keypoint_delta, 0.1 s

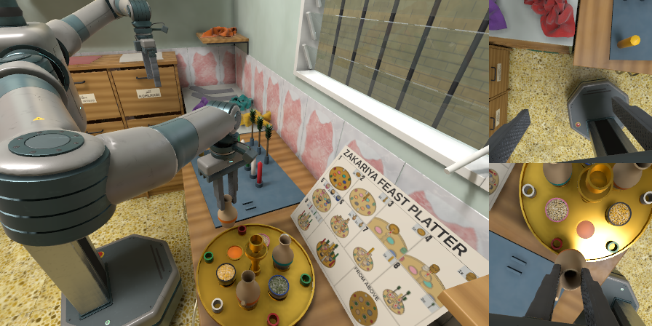R -51 482 499, 0 100 1, -76 0 -65, 31. L -400 308 1081, 0 100 0, 51 0 -86, 128. Base. Camera 633, 0 57 82, 100 0 0

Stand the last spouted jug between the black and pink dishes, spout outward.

R517514447475501481527501515 L500500500 B500500500
